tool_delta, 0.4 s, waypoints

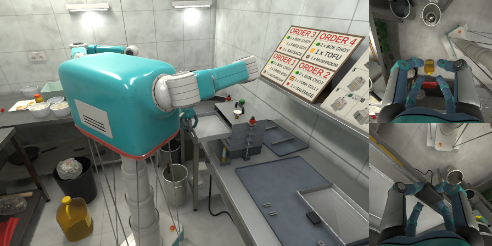R 9 580 913, 7 100 1, -25 1 97, 37, tips 0 -27 122, 20 0 122, 0 24 122, -22 0 123. L -308 471 1215, 0 100 0, 93 0 -37, 40, tips 0 26 123, 26 0 123, 0 -27 123, -27 0 123. Base. Camera 746, -1 52 86, 100 2 0

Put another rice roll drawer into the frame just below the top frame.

R441503504500499502485t500531481i461501472m499458468r542501463 L500500500500500500499t500500500i501500500m500500500r500500500 B500500500
